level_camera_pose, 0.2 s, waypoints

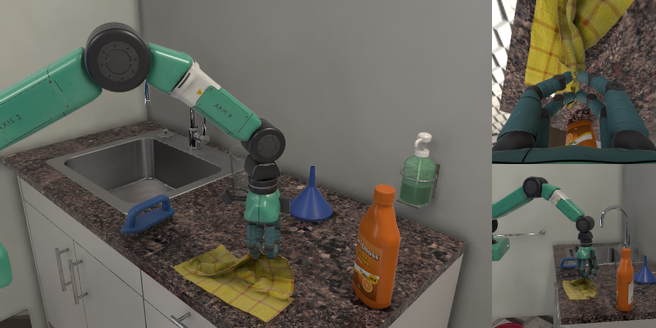R 43 557 833, 4 100 -1, 24 0 97, 0, tips 18 -6 145, 18 10 145, -18 9 146, -18 -5 143. Camera 636, 0 39 92, 100 -1 0
R511639458504600499524500597000t500500500i500500500m500500500r500500500

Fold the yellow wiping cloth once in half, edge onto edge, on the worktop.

R511637463509600498518500598000t500509496i500492497m500494498r500508496
